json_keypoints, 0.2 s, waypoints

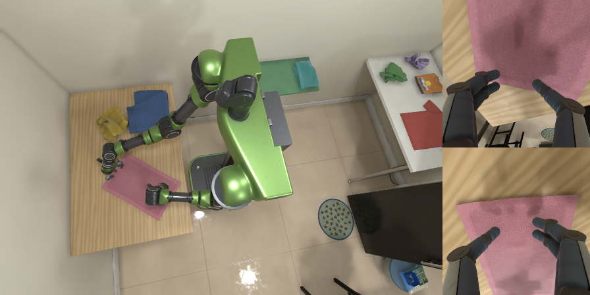R 662 -64 69, 0 0 -100, -62 -78 0, 54, tips 0 -36 145, 12 35 146, -12 35 146. L 409 136 70, 14 18 -97, -61 -76 -23, 54, tips 0 36 145, 12 -35 147, -12 -35 146. Base. Camera 204 294 1524, -14 -27 -95, -98 18 9
{"right": {"points": [661.6, -63.8, 189.5, 684.7, -35.3, 69.4, 638.8, -93.0, 69.5], "thumb": [0.0, -36.2, 145.2], "index": [11.5, 34.8, 146.3], "middle": [-11.5, 34.6, 146.3]}, "left": {"points": [391.7, 115.0, 186.8, 386.6, 108.3, 61.6, 431.4, 164.6, 78.5], "thumb": [0.0, 35.8, 145.4], "index": [11.5, -35.1, 146.7], "middle": [-11.5, -35.1, 146.4]}, "base": [0.0, 0.0, 0.000]}

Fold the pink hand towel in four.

{"right": {"points": [661.6, -66.1, 152.5, 684.1, -37.6, 32.4, 638.8, -96.1, 32.7], "thumb": [0.0, -36.4, 145.2], "index": [11.5, 35.4, 146.1], "middle": [-11.5, 34.7, 146.3]}, "left": {"points": [397.9, 120.9, 151.0, 386.1, 106.7, 26.8, 431.6, 163.8, 37.9], "thumb": [0.0, 36.1, 145.4], "index": [11.5, -35.3, 146.6], "middle": [-11.5, -35.3, 146.3]}, "base": [0.3, -0.6, 0.000]}
